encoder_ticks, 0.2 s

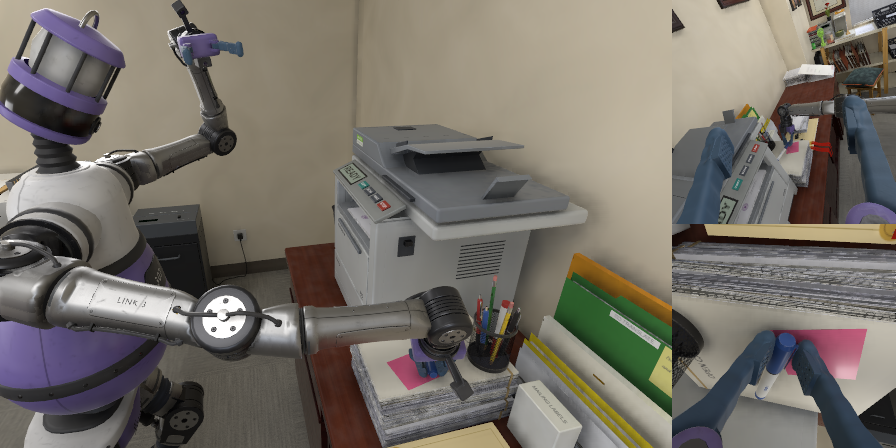R joints 78 22 -50 21 -105 82 96, 714 -345 156, 19 35 -92, -96 25 -10, 18. L joints 98 37 -24 109 -78 73 12, 355 105 712, 35 -92 -14, -93 -34 -14, 100. Torso joints 220. Camera 405 -815 709, 22 88 -42, 97 -24 0
2932,2300,1483,2282,852,2981,3142,18,3159,2464,1776,3293,1159,2877,2184,100,220

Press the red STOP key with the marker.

2929,2326,1484,2341,855,3002,3174,0,3159,2464,1777,3294,1159,2877,2185,100,220
